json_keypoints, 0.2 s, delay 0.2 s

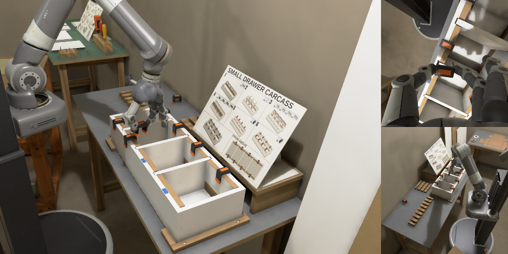R 286 -370 219, -16 13 -98, 99 7 -15, 37, tips 0 -30 175, 30 96 176, 0 30 177, -30 95 176. Base. Camera -378 -1221 835, 64 58 -50, 69 -72 5
{"arm": {"points": [305.2, -385.9, 335.9, 258.0, -371.8, 222.8, 314.6, -367.7, 214.3], "thumb": [0.0, -30.4, 175.0], "index": [30.3, 95.5, 176.1], "middle": [0.0, 30.3, 177.4], "ring": [-30.3, 94.7, 176.1]}, "base": [0.0, 0.0, 0.000]}

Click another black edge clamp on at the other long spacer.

{"arm": {"points": [254.9, -463.8, 315.3, 217.9, -444.0, 200.9, 259.6, -448.3, 194.5], "thumb": [0.0, -4.0, 165.2], "index": [30.3, 95.1, 176.3], "middle": [0.0, -11.7, 158.5], "ring": [-30.3, 94.8, 176.0]}, "base": [-0.1, 0.0, 0.000]}
